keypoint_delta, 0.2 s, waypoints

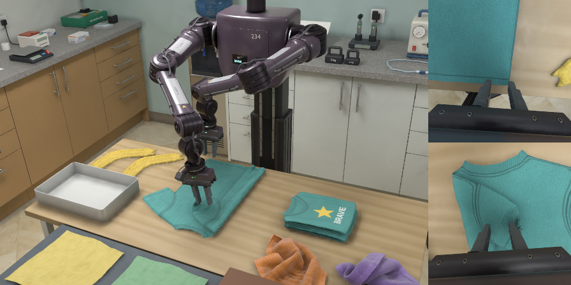R -84 937 1319, 15 99 -7, -88 17 45, 34. L -67 939 1654, 0 100 0, -89 0 46, 32. Base. Camera 985, -2 47 88, 100 5 0

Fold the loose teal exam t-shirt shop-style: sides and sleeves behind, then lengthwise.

R496517502499501501499500500 L500499500 B500500500
